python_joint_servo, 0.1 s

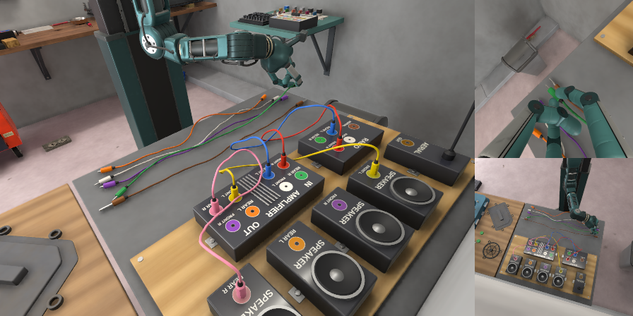R joints -21 -9 106 71 -74 83, 333 280 91, 19 58 -79, 29 -80 -52, 19, tips 0 29 107, 10 6 152, -11 6 152. Torso joints 747. Base. Camera 851 -366 436, -63 48 -61, 65 76 -8
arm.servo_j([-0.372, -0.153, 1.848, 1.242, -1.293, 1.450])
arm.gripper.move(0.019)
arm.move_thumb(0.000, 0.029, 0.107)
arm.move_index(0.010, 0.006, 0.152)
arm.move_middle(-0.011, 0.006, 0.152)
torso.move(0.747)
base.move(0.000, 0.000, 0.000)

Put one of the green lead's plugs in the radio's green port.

arm.servo_j([-0.334, -0.108, 1.991, 1.134, -1.459, 1.395])
arm.gripper.move(0.005)
arm.move_thumb(0.000, 0.029, 0.106)
arm.move_index(-0.003, -0.001, 0.144)
arm.move_middle(0.002, -0.001, 0.144)
